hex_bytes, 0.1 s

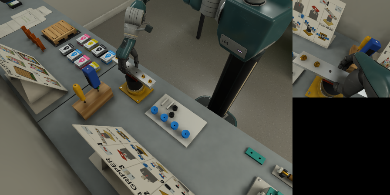R -102 607 585, 18 97 -19, -71 0 -71, 36, tips 15 21 124, 23 72 125, 6 72 125, -11 43 56, -22 42 51. Base. Camera 765, -5 82 57, 100 6 0

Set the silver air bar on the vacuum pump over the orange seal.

7EF7F9823800800800C6C800800800800800800800800800800800800800800800800800800
